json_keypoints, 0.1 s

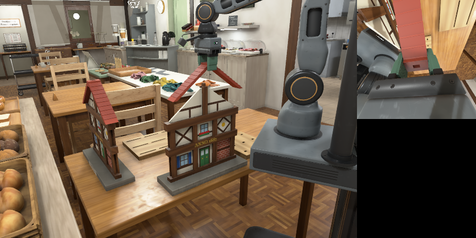R 391 30 387, 1 0 -100, 86 -51 1, 44. Base. Camera 25 930 521, 46 -82 -33, -88 -47 -4
{"arm": {"points": [390.0, 30.9, 506.8, 363.3, 46.6, 386.6, 418.3, 14.2, 387.1]}, "base": [0.0, 0.0, 0.000]}

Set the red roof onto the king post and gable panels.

{"arm": {"points": [376.6, 82.3, 539.2, 353.8, 95.7, 419.1, 400.6, 68.8, 419.3]}}
